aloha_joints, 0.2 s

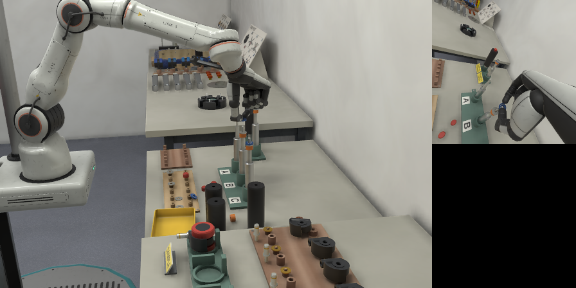R joints 17 22 86 -120 -72 118, 685 -42 231, 1 2 -100, 66 75 3, 6, tips 25 46 155, 25 82 158, 9 64 89, -14 61 79, -31 59 72. Torso joints 397. Base. Camera 425 -1483 701, 11 93 -35, 99 -13 -3
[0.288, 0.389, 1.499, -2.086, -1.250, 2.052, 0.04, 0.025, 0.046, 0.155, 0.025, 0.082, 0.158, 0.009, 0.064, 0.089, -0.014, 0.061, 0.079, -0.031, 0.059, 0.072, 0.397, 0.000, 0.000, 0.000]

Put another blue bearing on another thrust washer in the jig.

[0.289, 0.394, 1.512, -2.079, -1.227, 2.024, 0.00, 0.025, 0.056, 0.151, 0.028, 0.072, 0.152, 0.009, 0.064, 0.089, -0.015, 0.061, 0.079, -0.030, 0.059, 0.073, 0.397, 0.000, 0.000, 0.000]
